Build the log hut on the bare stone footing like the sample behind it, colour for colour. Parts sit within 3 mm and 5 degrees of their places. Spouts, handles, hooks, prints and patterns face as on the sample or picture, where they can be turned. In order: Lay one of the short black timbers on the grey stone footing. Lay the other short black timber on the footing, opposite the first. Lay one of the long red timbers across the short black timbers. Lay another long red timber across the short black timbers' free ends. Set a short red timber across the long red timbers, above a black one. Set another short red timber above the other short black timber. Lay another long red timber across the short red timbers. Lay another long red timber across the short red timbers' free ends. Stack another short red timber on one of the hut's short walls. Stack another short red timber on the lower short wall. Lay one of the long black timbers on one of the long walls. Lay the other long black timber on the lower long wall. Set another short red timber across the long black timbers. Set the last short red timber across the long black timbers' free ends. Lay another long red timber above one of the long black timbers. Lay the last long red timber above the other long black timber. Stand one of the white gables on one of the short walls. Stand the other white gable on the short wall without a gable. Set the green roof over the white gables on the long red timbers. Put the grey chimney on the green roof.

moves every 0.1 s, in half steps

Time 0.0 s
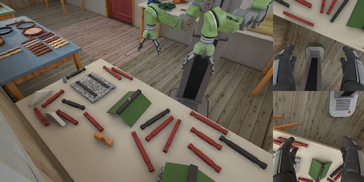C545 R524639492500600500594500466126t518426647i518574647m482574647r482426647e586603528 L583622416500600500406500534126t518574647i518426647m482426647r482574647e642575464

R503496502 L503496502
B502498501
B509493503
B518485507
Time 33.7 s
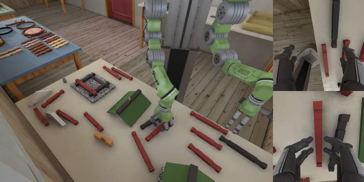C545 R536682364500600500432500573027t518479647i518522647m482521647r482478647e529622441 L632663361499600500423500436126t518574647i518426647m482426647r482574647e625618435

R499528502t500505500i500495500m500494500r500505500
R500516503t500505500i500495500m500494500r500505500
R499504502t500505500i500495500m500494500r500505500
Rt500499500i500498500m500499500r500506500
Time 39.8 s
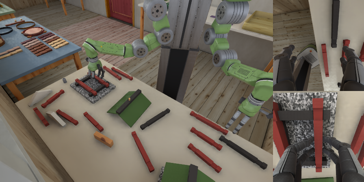C545 R431678460499600500562500578021t518482647i518518647m482518647r482482647e506624474 L632663361499600500423500436126t518574647i518426647m482426647r482574647e626618435

R502496501t500498500i500502500m500502500r500498500
R502494501t500496500i500504500m500505500r500496500
R500490500t500492500i500508500m500509500r500491500
R496478499500506500500r500493500
R488466493500514500500i500505500
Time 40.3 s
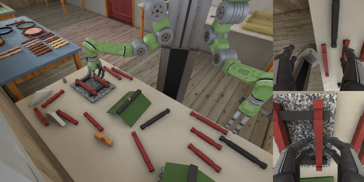C545 R431676460499600500564500577034t518475647i518525647m482525647r482475647e506624474 L632663361499600500423500436126t518574647i518426647m482426647r482574647e626618435

R469462481500530500500
R449466468498548499500
R429478457498566499500
R420490450500576500500
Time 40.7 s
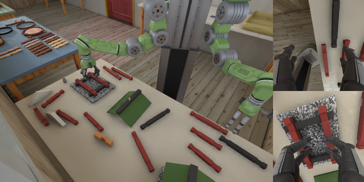C545 R421670453500600500585500553038t518473647i518527647m482527647r482473647e494621470 L632663361499600500423500436126t518574647i518426647m482426647r482574647e626618435

R415496446499578502500
R417496447499578502500
R417496447499580502500
R421496448500578503500
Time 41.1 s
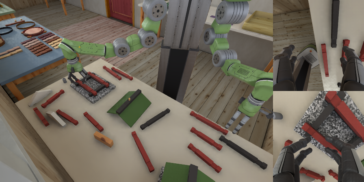C545 R403670442501600500600499499038t518473647i518527647m482527647r482473647e476617463 L631663361499600500423500436126t518574647i518426647m482426647r482574647e625618435

R428498453499572504500
R438502459499560504500
R460510473498542503500
R480514487498522503500
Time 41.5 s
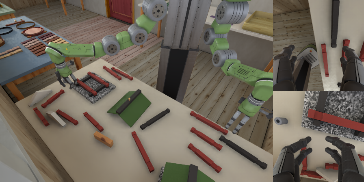C545 R390671433501600501590500457038t518473647i518527647m482527647r482473647e463610457 L631663361499600500423500436126t518574647i518426647m482426647r482574647e626618435

R495512496499510502500
hold
R503496502499500502500
hold
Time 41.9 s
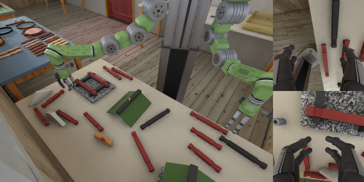C545 R389673432500600500588500453038t518473647i518527647m482527647r482473647e462610457 L632663361499600500423500436126t518574647i518426647m482426647r482574647e626618435

B501499500
B506493500
R502498501 B516483499
B527471499
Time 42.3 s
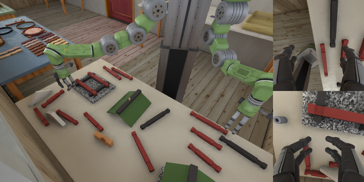C545 R386672431499600499588500453038t518473647i518527647m482527647r482473647e459610455 L629663359499600500423499436126t518574647i518426647m482426647r482574647e622618433

B534463499
B536461499
B533465498
B524474499
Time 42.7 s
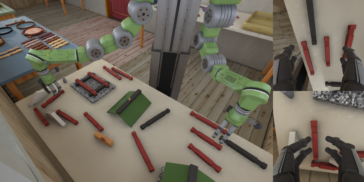C545 R366675419500600500588500453038t518473647i518527647m482527647r482473647e441610444 L609663346500600501423500436126t518574647i518426647m482426647r482574647e604618421

B512487500
hold
hold
hold
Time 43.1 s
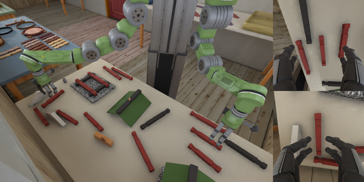C545 R364672418499600500588500453038t518473647i518527647m482527647r482473647e438611442 L607663345499600500423499436126t518574647i518426647m482426647r482574647e601618420

hold
hold
hold
hold
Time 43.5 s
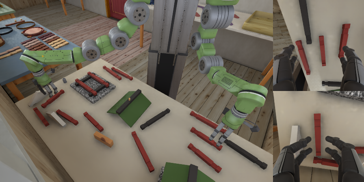C545 R363674417500600500588500453038t518473647i518527647m482527647r482473647e437610441 L606663344500600500423500436126t518574647i518426647m482426647r482574647e601618419

hold
hold
hold
R505526504t500504500i500496500m500496500r500504500
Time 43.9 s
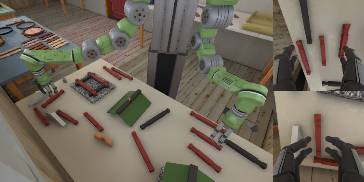C545 R364673418500600500588500453038t518473647i518527647m482527647r482473647e437610442 L607663345499600500423500436126t518574647i518426647m482426647r482574647e601618419

R503556505t500505500i500495500m500494500r500505500
R502562507t500505500i500495500r500505500
R502544504t500505500i500495500m500494500r500505500
R505526504t500505500i500495500m500494500r500505500
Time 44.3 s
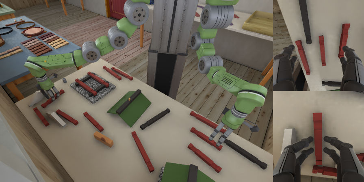C545 R364684418500600500588500453028t518479647i518522647m482522647r482478647e437613442 L606663345500600500423500436126t518574647i518426647m482426647r482574647e601618419

Rt500505500i500495500m500494500r500505500
R503496502t500505500i500495500m500494500r500505500
R503494502t500501500i500495500m500499500r500502500
R503482502t500504498i500493497m500493497r500507497
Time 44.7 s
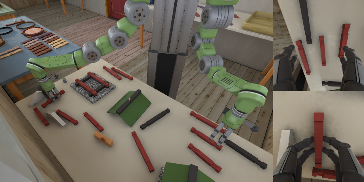C545 R364686418500600500588500453019t518483647i518518647m482517648r482482647e437613442 L606663345499600500423500436126t518574647i518426647m482426647r482574647e601618419

R506466505t500509496i500487494m500486494r500514494
R521436519500502500500t500514494i500482492m500480491r500519492
R539414538500506500500t500513495i500483493m500481492
R564422564500508500500
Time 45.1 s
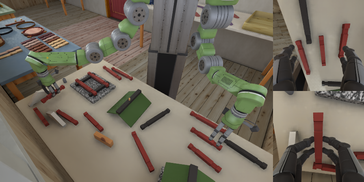C545 R368675422499600500587500451016t518484646i518516646m482516646r482483646e442616445 L606663345500600500423500436126t518574647i518426647m482426647r482574647e601618419

R585448583501510498500
R598476595501512498500t500512495
R600490599500514497500
R602498601501514496500
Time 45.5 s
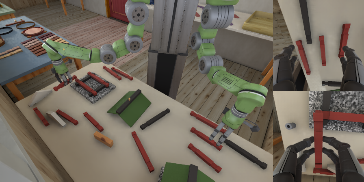C545 R386668440498600499583501444016t519484646i518516646m482516646r482483646e460624454 L606663345499600500423500436126t518574647i518426647m482426647r482574647e601618419

R598500598501512496500
R590502589502510497500
R577504576501510498500
R552506551
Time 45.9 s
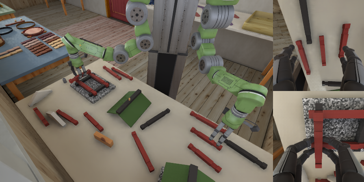C545 R404669458499600500578501438016t519484646i518516646m482516646r482483646e479628461 L606663345499600500423500436126t518574647i518426647m482426647r482574647e601618419

R529506528
R510504513502502497500
hold
R502498501
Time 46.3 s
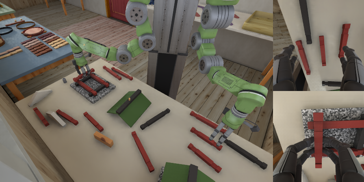C545 R408670462500600500577500436016t519484646i518516646m482516646r482483646e482629462 L606663345499600500423500436126t518574647i518426647m482426647r482574647e601618419

hold
hold
R503502502499498502500
R502506504499494502500
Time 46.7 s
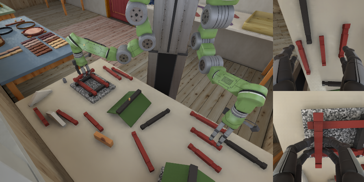C545 R408671462500600500577501437016t519484646i518516646m482516646r482483646e482629462 L606663345499600500423500436126t518574647i518426647m482426647r482574647e601618419

R500508503
R500508503499498502500
R502510501
R502508501
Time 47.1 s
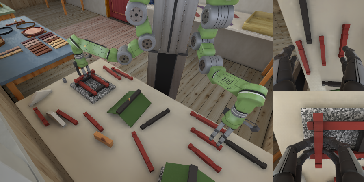C545 R408673462499600499579500438016t518484646i518516646m482516646r482483646e483631462 L606663345499600500423500436126t518574647i518426647m482426647r482574647e601618419

R502508501500498500500
R503506502
R502504501
R502502501
